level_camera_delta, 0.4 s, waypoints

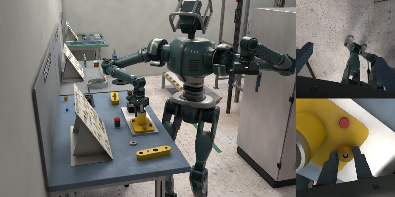R -51 712 1605, 0 100 0, -87 0 49, 27. L 448 439 1312, 0 100 0, -98 0 19, 110. Base. Camera 1608, 0 35 94, 100 0 0

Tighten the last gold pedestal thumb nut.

R500500500500604500473 L500500500500501499500 B500500500
